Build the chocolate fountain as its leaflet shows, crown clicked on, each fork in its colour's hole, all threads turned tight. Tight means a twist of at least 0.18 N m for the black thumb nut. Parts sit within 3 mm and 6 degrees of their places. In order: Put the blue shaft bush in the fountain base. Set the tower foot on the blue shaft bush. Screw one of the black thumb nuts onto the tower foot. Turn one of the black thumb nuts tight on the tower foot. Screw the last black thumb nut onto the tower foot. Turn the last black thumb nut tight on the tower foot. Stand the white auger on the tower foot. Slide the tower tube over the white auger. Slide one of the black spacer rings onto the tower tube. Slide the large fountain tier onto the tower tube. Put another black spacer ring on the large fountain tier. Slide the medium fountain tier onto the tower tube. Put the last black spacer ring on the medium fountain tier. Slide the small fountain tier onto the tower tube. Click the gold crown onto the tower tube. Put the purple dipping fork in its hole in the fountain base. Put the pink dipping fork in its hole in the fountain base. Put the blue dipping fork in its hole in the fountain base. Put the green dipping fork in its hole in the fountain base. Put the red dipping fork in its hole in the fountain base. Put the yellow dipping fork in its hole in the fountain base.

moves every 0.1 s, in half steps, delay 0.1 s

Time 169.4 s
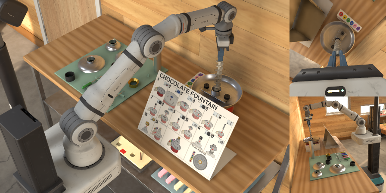C544 R572777594500600500505500600011e495713543

hold
hold
hold
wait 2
R500492500
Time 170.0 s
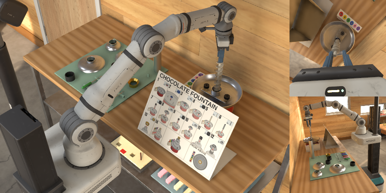C544 R572777594500600499505501600031e495713543

R497482503
R489468511
R473460524501498499500
R455462545501494496500
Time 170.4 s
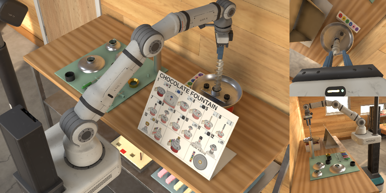C544 R570772596500600500505500600031e494713543

R440472562500488494527
R429488576500480492500
R422502583501472490500
R419510586501470487500
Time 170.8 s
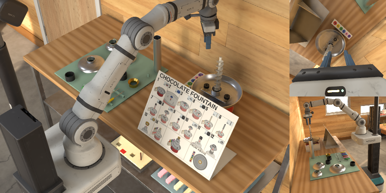C544 R559768608505600500496500600040e485708547

R422518586501468487500
R422524586503468489500
R423526587504468487500
R423526587504468487500
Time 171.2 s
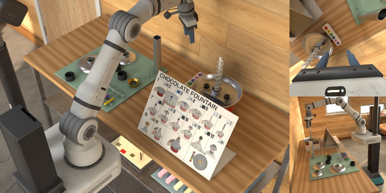C544 R539772629514599504469500595058e474704553

R422526586506468489500
R423530585507472490500
R423532585506476492500
R425538583504482493500
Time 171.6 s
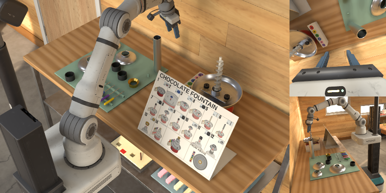C544 R522778648521597512449500586058e465704560

R430540578504488496500
R442538561501494499500
R457534542
R477528523
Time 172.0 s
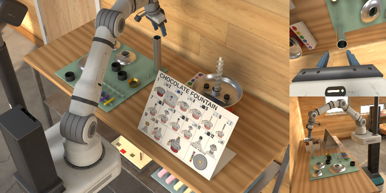C544 R509786662523596515442500582058e459710569

R493516510
R499506501
hold
hold
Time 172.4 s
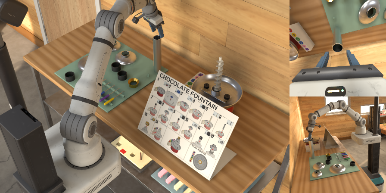C544 R506790665523596515442501582058e458713572

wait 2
R497506500
R496514499
R496526499
R496538499
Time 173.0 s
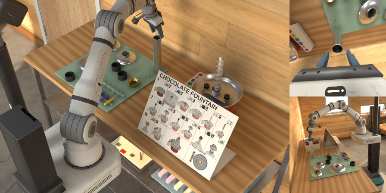C544 R505792665523596515442500582058e458713572

R497548497501498501500
R499552499
R500550500
R500544500
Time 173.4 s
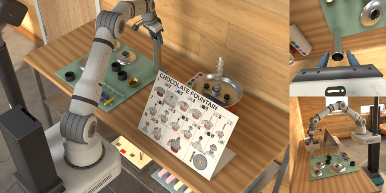C544 R505801665522596516442500581058e459715573

R500528500
R499514499
R500506500
R500502500
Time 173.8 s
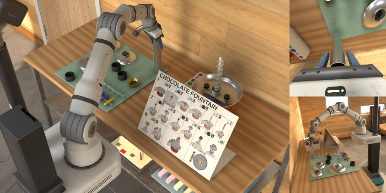C544 R505808665522596516442500581058e460717575

hold
R500498500501500499474
hold
hold
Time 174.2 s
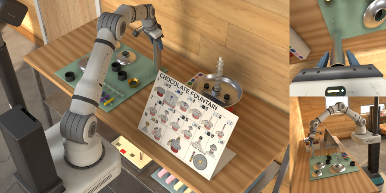C544 R505809665522596517442499581058e460717575

hold
hold
hold
hold
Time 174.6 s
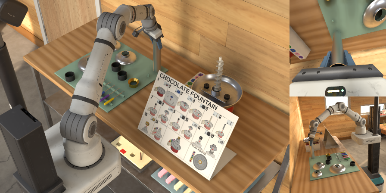C544 R505809665523596517442500581041e459717575

hold
R499492499
R499482499
R500464500
R503448497
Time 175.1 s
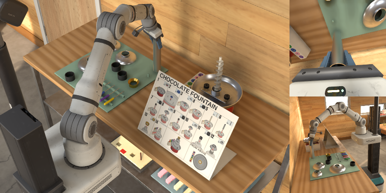C544 R505807665523596517442500581041e459716575

R510434487
R520422477
R535416462
R550414445
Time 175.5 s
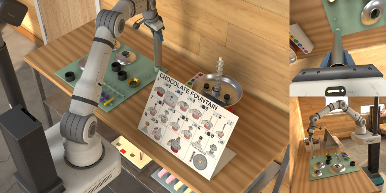C544 R506796663522596517442499581041e459711570

R560412435
R565414429
R568416427499498499500
R570418425
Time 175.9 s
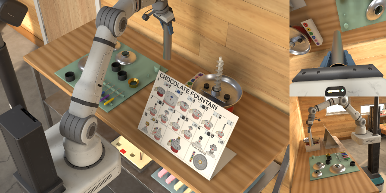C544 R518777651522596517442499581041e462702559

R570416425
R570418425
R570420425
R570422425500498500500
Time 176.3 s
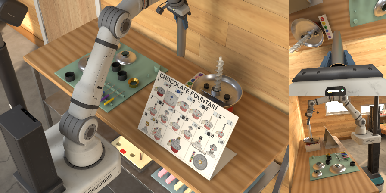C544 R535757633522596517441500581041e466696549

R571422424
R572424422
R574430421499500499500
R574438421
